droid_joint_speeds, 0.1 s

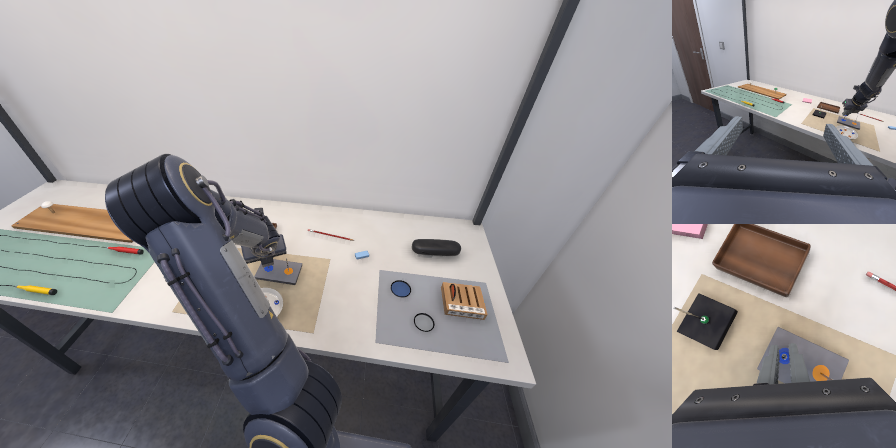R joints 11 32 -66 111 82 20 107, 282 -628 861, 23 -43 -87, -88 -48 0, 13. L joints -5 3 -2 137 98 50 34, 383 31 1104, 47 -87 -13, -88 -47 -1, 110. Torso joints 488. Camera -15 -84 1509, 12 -74 -66, -99 -16 0

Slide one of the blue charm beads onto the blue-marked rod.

[0.31, 0.12, 0.34, 0.01, 0.72, -0.07, -0.70, 0.93, 0.00, 0.00, 0.00, 0.00, 0.00, 0.00, 0.00, 0.00, 0.001]
